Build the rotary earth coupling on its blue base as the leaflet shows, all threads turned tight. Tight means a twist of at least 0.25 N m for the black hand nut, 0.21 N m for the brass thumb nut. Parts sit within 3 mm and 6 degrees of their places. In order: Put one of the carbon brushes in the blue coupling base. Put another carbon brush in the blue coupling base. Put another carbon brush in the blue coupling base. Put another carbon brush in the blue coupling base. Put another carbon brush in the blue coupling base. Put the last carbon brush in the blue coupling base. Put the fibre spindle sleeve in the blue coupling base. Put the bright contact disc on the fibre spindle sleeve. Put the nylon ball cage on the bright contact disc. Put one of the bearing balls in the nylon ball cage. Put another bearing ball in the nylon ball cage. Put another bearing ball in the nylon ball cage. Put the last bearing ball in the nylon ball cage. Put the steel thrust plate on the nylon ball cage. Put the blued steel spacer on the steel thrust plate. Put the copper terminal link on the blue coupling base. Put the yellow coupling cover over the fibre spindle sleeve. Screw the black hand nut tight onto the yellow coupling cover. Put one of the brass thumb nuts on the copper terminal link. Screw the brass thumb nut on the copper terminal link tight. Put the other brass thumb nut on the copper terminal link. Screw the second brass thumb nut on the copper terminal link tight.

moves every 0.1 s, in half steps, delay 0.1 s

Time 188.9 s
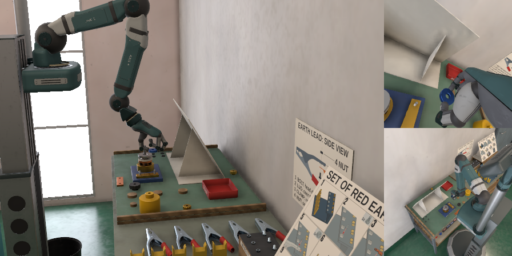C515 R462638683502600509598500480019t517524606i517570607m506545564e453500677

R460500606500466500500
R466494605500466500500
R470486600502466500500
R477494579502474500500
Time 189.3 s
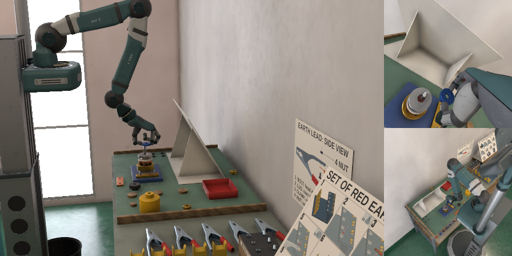C515 R454637704500600509600500505019t517524606i517570607m506545564e453501696

R488512542
R497520514502496500500t500503500
Rt499502500i500498499m500499501
R500502502m500499502
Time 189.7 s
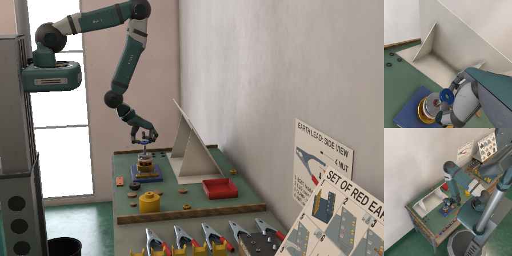C515 R452639711499600510599500513019t517524607i517570607m506545564e451503706

Rm500499503
Rt500502499
R502502500
R502506500
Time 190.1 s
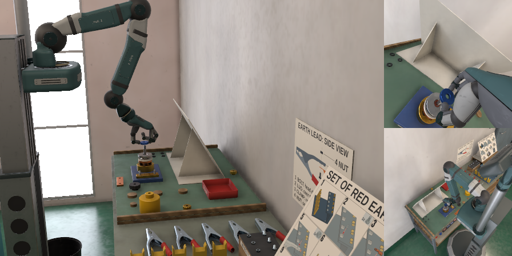C515 R452639711499600510599500513019t516523607i517571607m506544567e452503706

R502508500
R502510500
R500510498
R500510498
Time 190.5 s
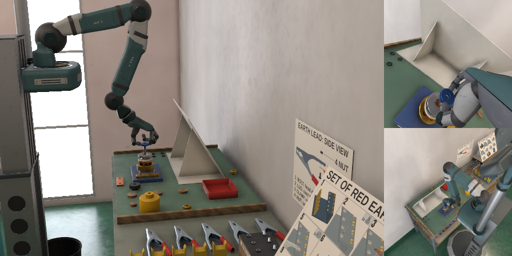C515 R452641712499599510599500513019t516523606i517571607m506544567e452505706

R500508500
R500504500
hold
hold
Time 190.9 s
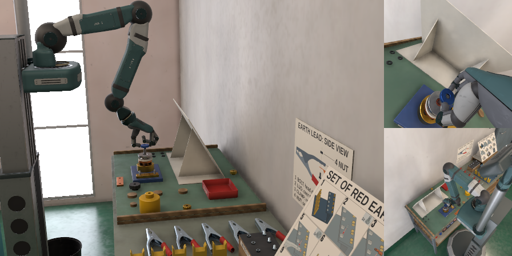C515 R452642712499600510599500513019t516523606i517571607m506544567e452507706

R500516500
R500534500
R500540500
R500536498
